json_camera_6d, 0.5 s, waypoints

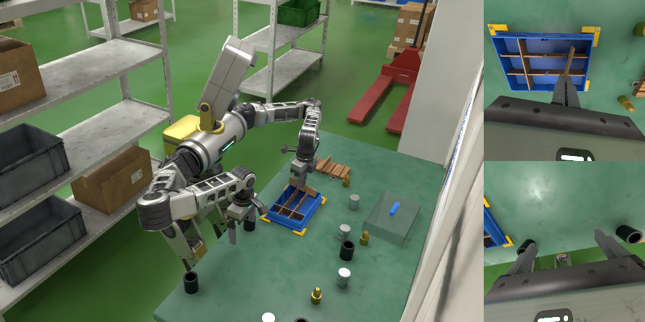R 2 221 1295, -1 82 57, -51 49 -71, 110. L 235 89 1563, 0 82 57, 68 -42 60, 2. Base. Camera 1059, 1 -82 -57
{"right": {"position": [0.002, 0.221, 1.295], "rotation": [0.862, 0.292, -0.414, -0.507, 0.487, -0.712], "gripper": 0.110}, "left": {"position": [0.235, 0.089, 1.563], "rotation": [-0.733, -0.389, 0.558, 0.680, -0.415, 0.604], "gripper": 0.002}, "base": [0.000, 0.000, 0.000]}

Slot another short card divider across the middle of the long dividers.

{"right": {"position": [0.002, 0.221, 1.295], "rotation": [0.862, 0.292, -0.414, -0.507, 0.488, -0.711], "gripper": 0.110}, "left": {"position": [0.206, 0.123, 1.544], "rotation": [-0.857, -0.297, 0.421, 0.515, -0.481, 0.710], "gripper": 0.000}, "base": [0.000, 0.000, 0.000]}
